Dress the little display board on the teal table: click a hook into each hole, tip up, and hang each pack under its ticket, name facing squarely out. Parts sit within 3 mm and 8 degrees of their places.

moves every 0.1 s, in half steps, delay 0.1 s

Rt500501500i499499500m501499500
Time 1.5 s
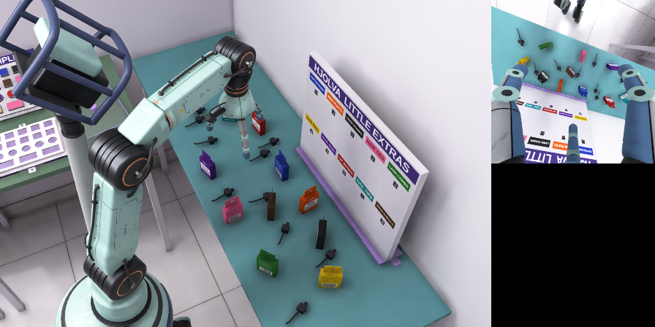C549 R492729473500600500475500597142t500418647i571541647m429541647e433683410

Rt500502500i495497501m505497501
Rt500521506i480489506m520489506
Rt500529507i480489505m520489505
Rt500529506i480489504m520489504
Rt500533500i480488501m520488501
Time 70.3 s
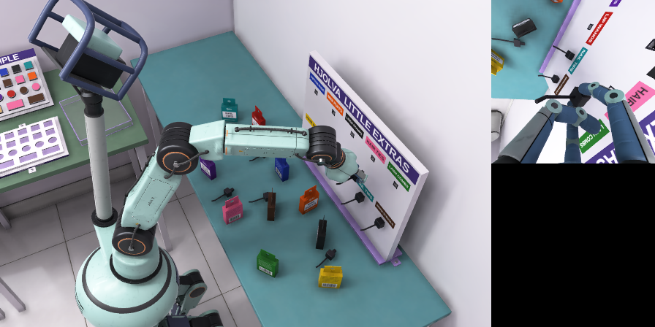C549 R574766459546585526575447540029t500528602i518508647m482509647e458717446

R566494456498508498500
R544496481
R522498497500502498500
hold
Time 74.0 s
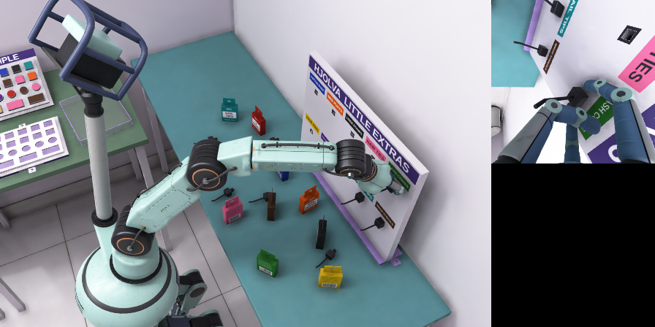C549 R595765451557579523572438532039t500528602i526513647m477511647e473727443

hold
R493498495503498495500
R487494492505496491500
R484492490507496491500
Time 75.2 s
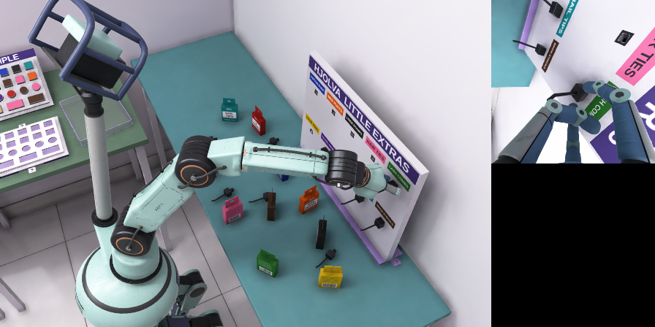C549 R592764449561573529566432532035t500528602i522512647m479512647e467723442

Ri491495500m509495500
Ri490494499m509495500
Ri490495499
Ri488495498m510496499
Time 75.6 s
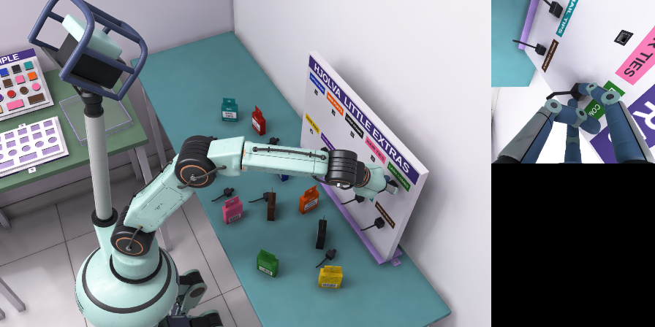C549 R592763449561573529566432532028t500528602i517509649m483509650e467723442

Ri485496495m512495497
Ri484496494
Rm511497497
hold
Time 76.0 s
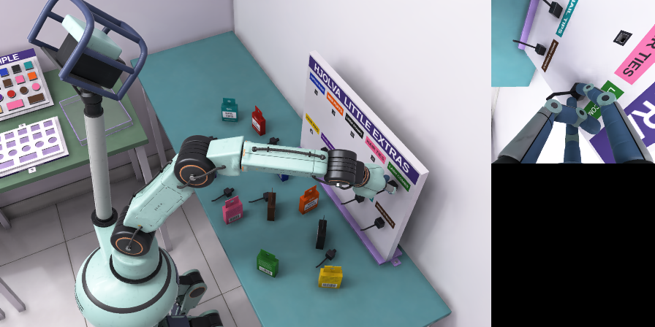C549 R592763449562573530566432532024t500528602i514506650m484506651e467723442

hold
R509504505
R515504508
R522506511500500500500
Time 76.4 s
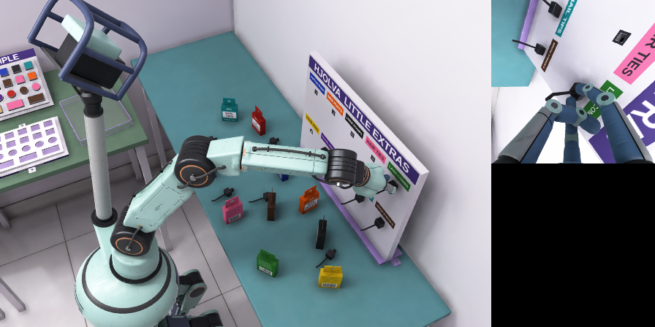C549 R592763449562573529566432532023t500528602i513504650m484504651e467723442

R526508512
R528510514i487503496m510505498
R533510515i485504495m511506498
R533512515
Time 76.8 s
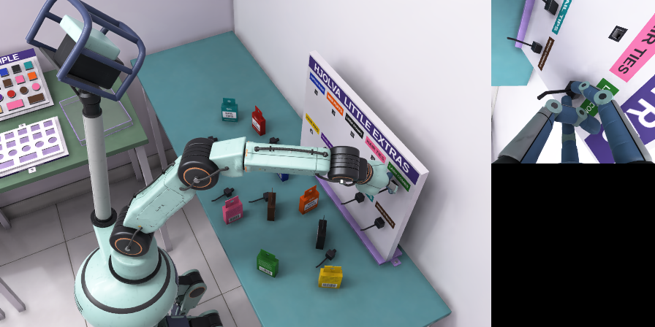C549 R594762450562573529566432532023t500528602i513496648m484495649e469725442

R533514515i485507497
R530516514t500500499
R526518512
R517520508
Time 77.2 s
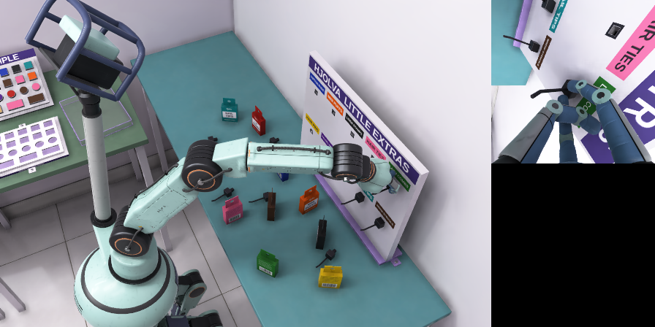C549 R595761451562573529566432532026t500528602i514491646m484490647e472727442

R507522503
R500522500
R498520498
R502516500t500500499
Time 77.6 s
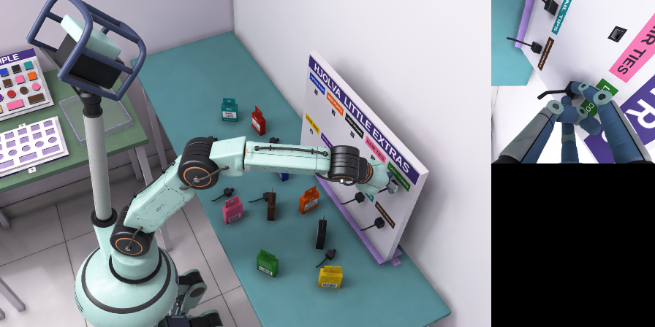C549 R594762450562573529566432532023t500528601i513497649m484496649e469724442

Ri485500494m513504497
Rm513502497
hold
Ri507504501m492505501
Rt500500501i508506500m493506500
Ri507506500m493507500
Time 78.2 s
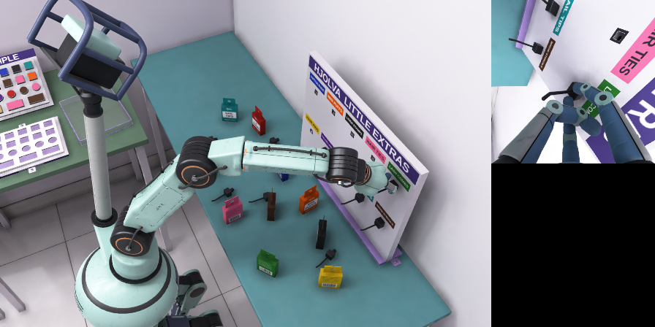C549 R593762450562573529565431532022t500528600i513501649m484500650e468723442

Rt500500502i507507499m494508499
Ri508508500m493509500
Ri511511502m495503501
Ri512509503m498500501
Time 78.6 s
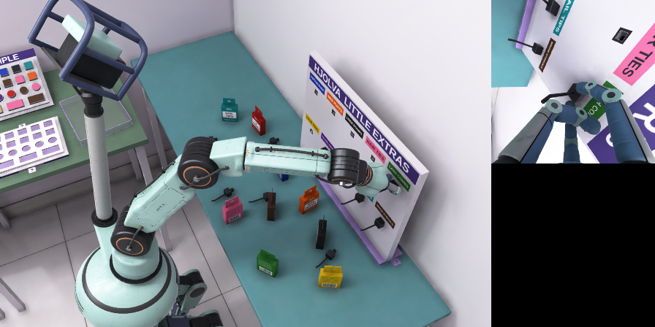C549 R594763450562573530566432532032t500528602i519506647m477508649e469724442

Ri504504501m501501499
Ri499501499m502503498
Ri497500498m501504498
Ri498500498m500504498
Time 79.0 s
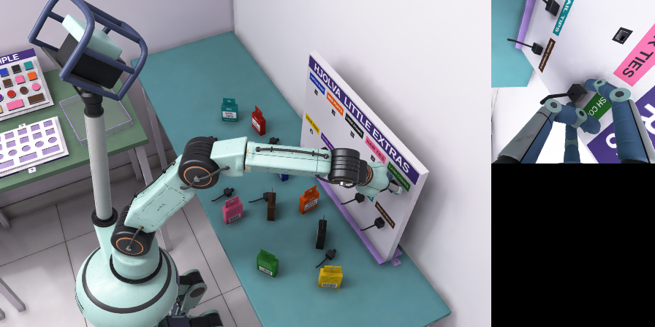C549 R594764450562573530566432532041t500528603i528514649m475509649e469724442

hold
hold
R496494499
R492484497500498500500
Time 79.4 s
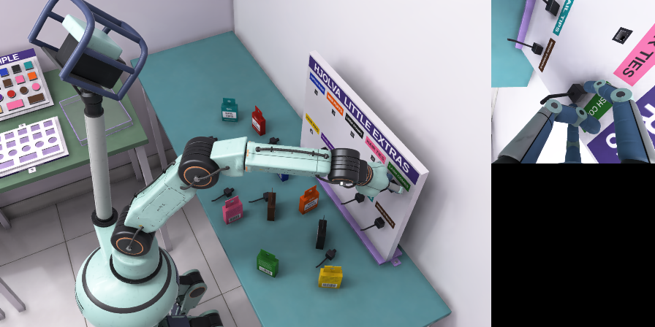C549 R594764450562573529566432532040t500528603i525513647m476514647e469724442

R483472496499492504500
R475468498497482507500
R467482509494464511500
R459504524488448516500
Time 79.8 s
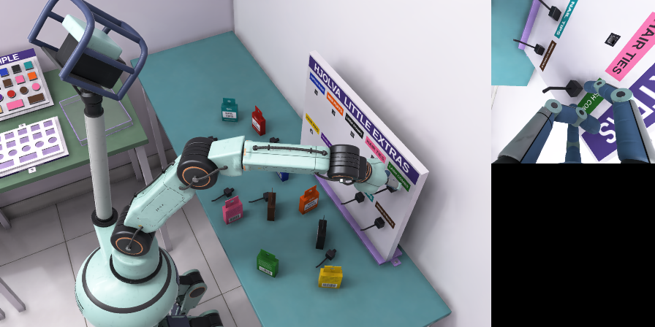C549 R590758450558575533565434537040t500528603i525514647m476514647e468724441

R456532541484442516500
R451556554482438517500
R448574560482436515500
R449584564480436513500
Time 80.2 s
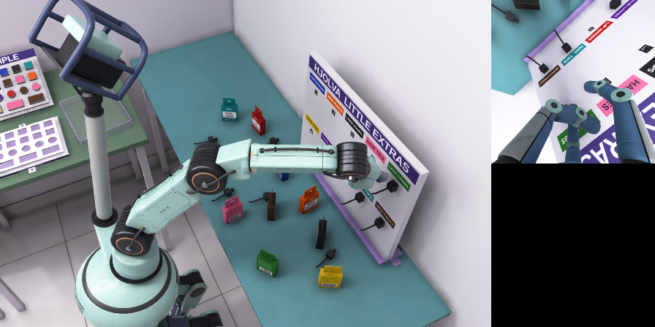C549 R580764458533584542551446568040t500528603i525514647m476514647e474728441

R449592566477438509500
R449594568477440507500
R449596566479440505500
R451598564478440501500
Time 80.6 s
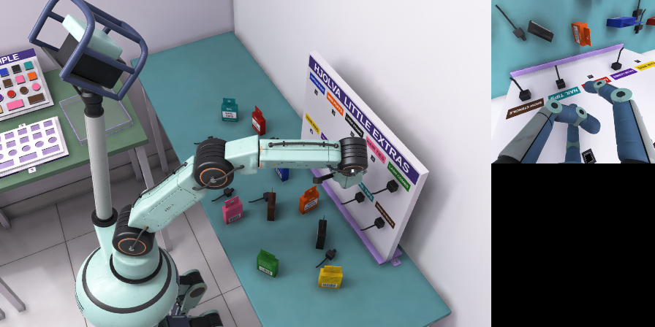C549 R570781470510592539521460589040t500528603i525514647m476514647e476731447

R452600560477440497500
R454596557477440495500
R462580546479446495500
R473564534481452495500
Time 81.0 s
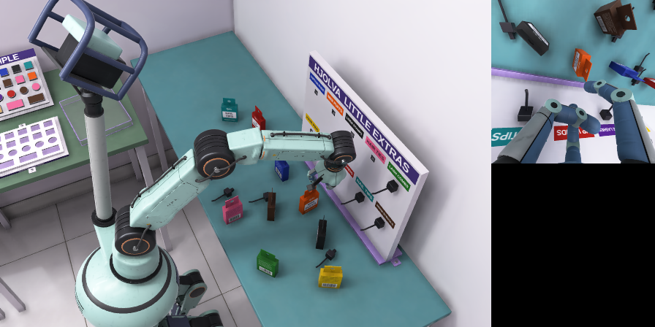C549 R558806485495598521473478594040t500528603i525514647m476514647e476731456

R485544520487464494500
R493526509493478495500
R496512503
R498504500498498500500
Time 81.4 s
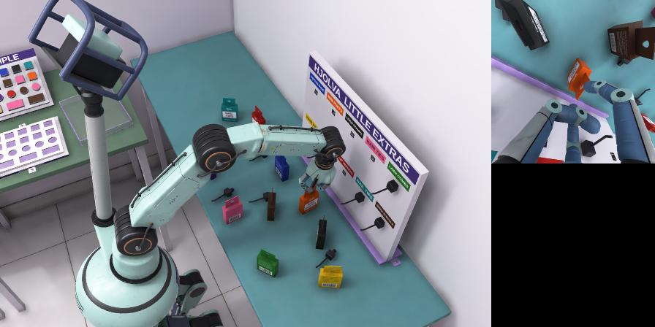C549 R554816489494599510447489584040t500528603i525514647m476514647e475732461

R500500500
hold
Rt500496512i511507500m490506500
Rt500483528i514509501m486508501
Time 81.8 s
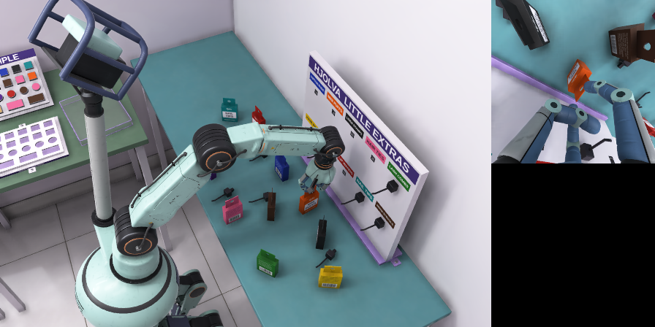C549 R553817490494599509447490584040t500528603i525514647m476514647e475732462

Rt500481528i514509500m486508500
Rt500477524i514508499m486508499
Rt500480516i510506499m489507499
Rt500485511
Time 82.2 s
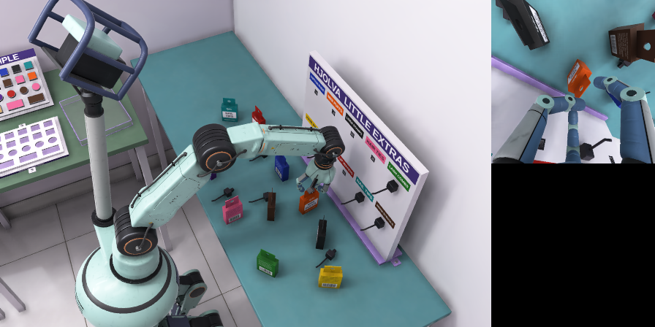C549 R553817490494599509447490584050t500512630i538522648m462522648e475732462

Rt500492505
Rt500500498
Rt500501498
Rt500495503
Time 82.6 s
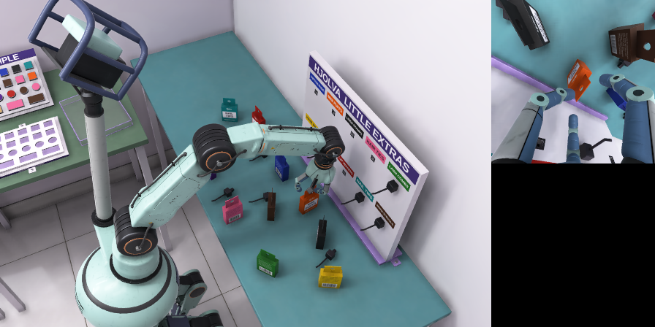C549 R553817490494599509447490584059t500495644i546527647m454527647e475732462

Rt500494505
hold
hold
R500512500
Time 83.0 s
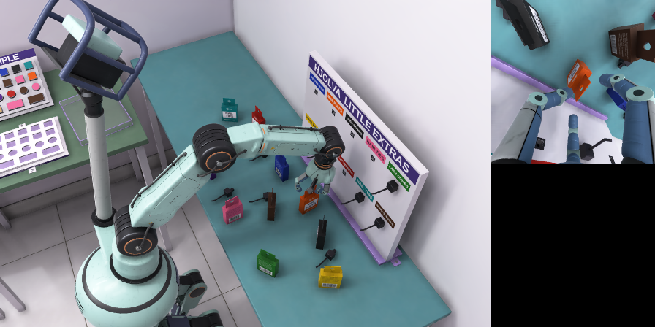C549 R553817490494599509447490584061t500491646i546527647m453527647e475732462

R500524498
R500534498
R500538498
R500538500
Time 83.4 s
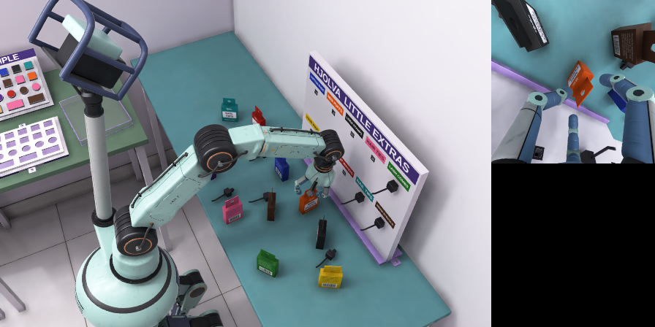C549 R553821489494599509447489584062t500490647i546527647m453527647e476733462

R500538500
R500536500
R500532500
R500524500
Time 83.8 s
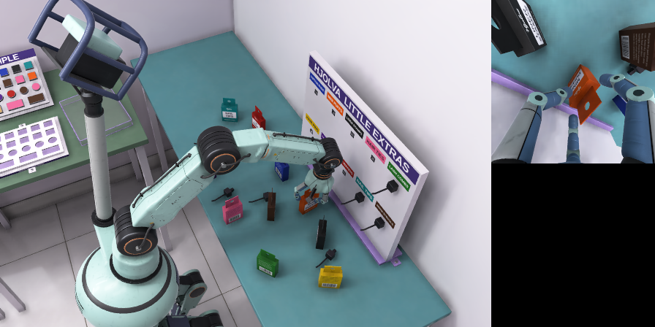C549 R553829489494599509447489584062t500490647i546527647m453527647e478736462

R500518500
hold
R500502500
hold
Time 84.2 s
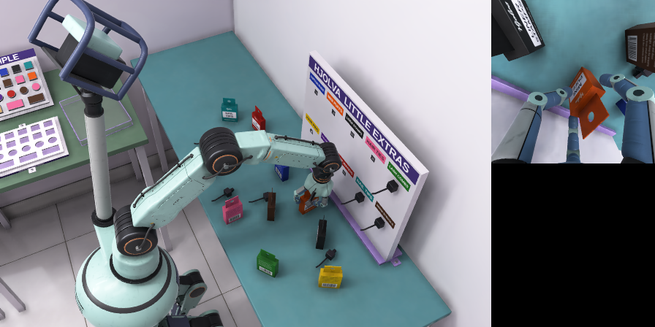C549 R553833489494599509447489584062t500490647i546527647m453527647e479737463

hold
Ri485491500m515491500
hold
Ri486492500m515491500
Ri485493499m515492499
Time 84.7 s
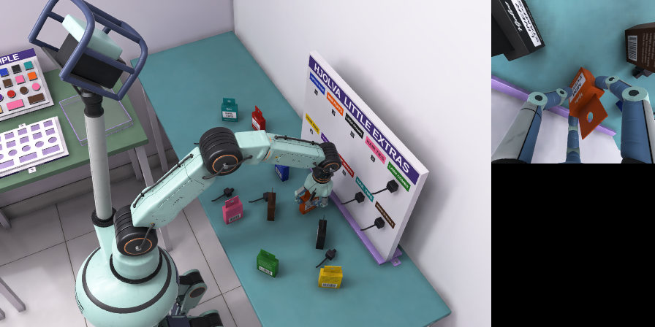C549 R553833489494599509447489584050t500490647i539521647m461522647e479737463

Ri483494498m516494498
Rm516496498
Ri484497497
Rm516498498
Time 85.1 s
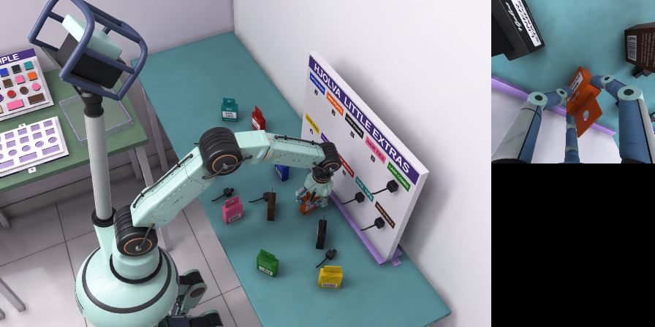C549 R553833489494599509447489584046t500490647i537517648m462517648e479737463

hold
hold
R498494498500504500500
R493486493500510500500
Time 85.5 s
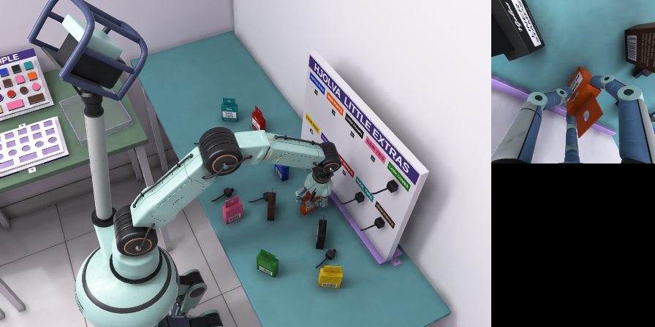C549 R553833489494599509447489584046t500490647i537517648m462518648e479737463

R481472481500520500500
R468462464500530500500
R451456445500538500500
R437460426500542500500
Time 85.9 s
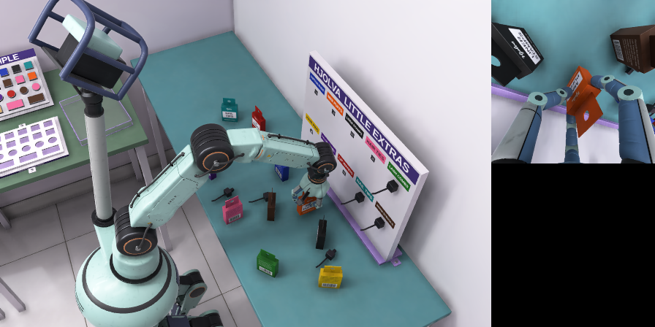C549 R548827484496599510463489592046t500490647i537517648m462518648e474731460

R429482417500546500500
R429508415500546502500
R439528426498538502500
R453536444498530502500
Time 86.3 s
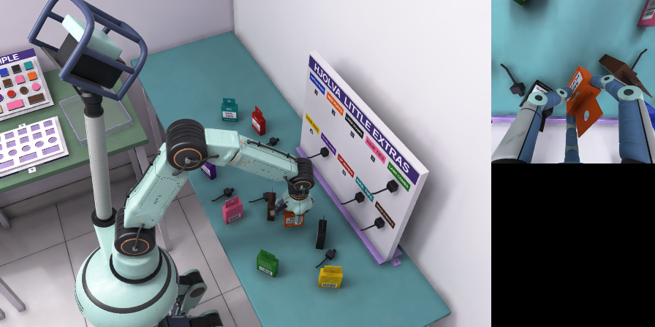C549 R533824466500599511495489599046t500490647i537517648m462518648e459719453

R471534466498520502500
R485528482498510500500
R495516495
hold
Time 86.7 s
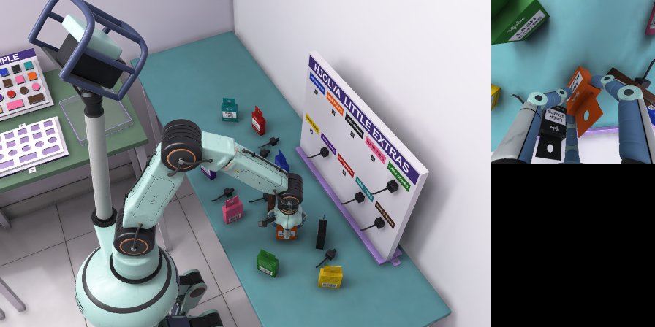C549 R528831459501599511508489599046t500490647i537517648m462518648e457717450

hold
R500500500
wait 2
R500500502
R499500506502502500500
R499502508502504498500
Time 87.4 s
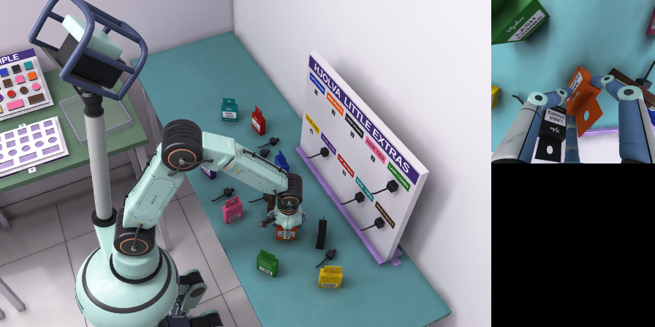C549 R528831459501599510507490599046t500490647i537517648m462518648e457717451

R499504506502504498500
R501508504
R500510502
R500510500
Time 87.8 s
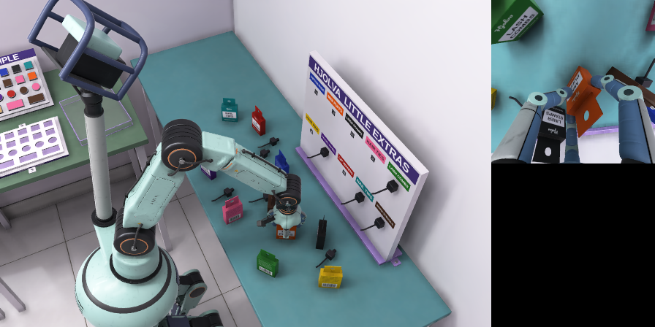C549 R528833461502599511510488599046t500490647i537517648m462518648e457717451

R500500500
hold
hold
hold
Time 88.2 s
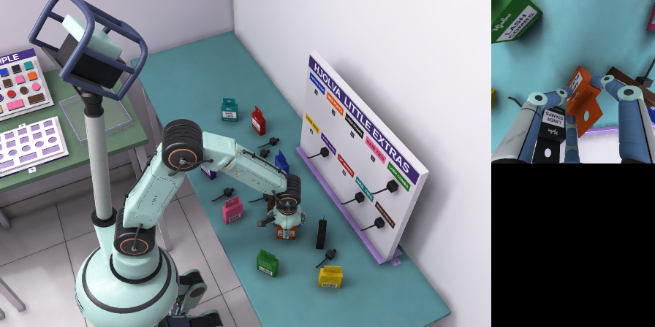C549 R528833461502599512510488599046t500490647i537517648m462518648e457717451

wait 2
Ri500502500m500502500
Ri517510499m483510499
Ri519511500m481511499
Ri519511499m482510498
Ri503504499m498503499
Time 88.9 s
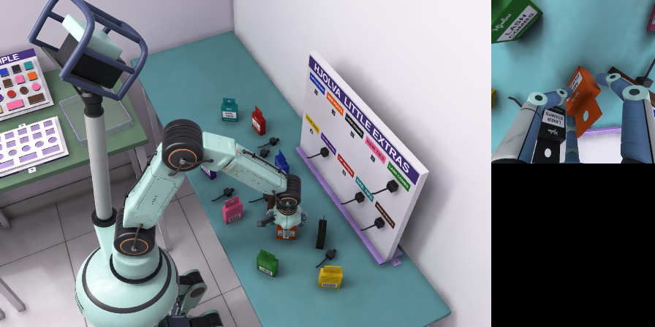C549 R528833461502599512510488599064t500490647i549525648m450525648e457717451

Ri494500499m507499499
Ri492498499m509498499
Ri494498500m506499500
Ri497499500
